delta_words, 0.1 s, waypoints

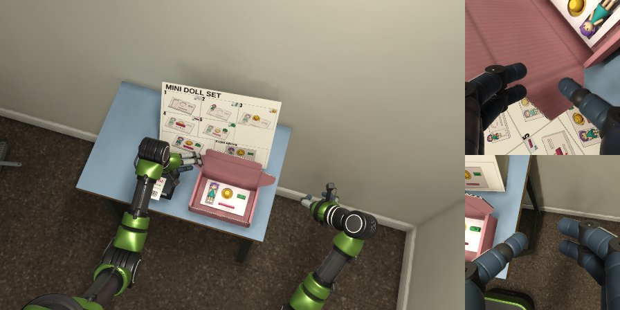R 357 1395 437, 1 82 58, 100 0 -3, 30, tips 0 -24 146, 12 23 147, -12 23 146. L -36 1483 574, 71 67 23, -64 74 -18, 30, tips 0 24 146, 12 -23 147, -12 -23 146. Base. Camera 2477, 6 92 38, 100 -6 0

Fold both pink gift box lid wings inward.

R left 23 down 18 away 23 tipnear 1 ccw 7 tipleft 1 close 1t500499500i500500500m500500500 L left 5 up 3 away 14 tipnear 8 ccw 17 tipright 6 close 1t500500499i500500500m500500500 B500499500
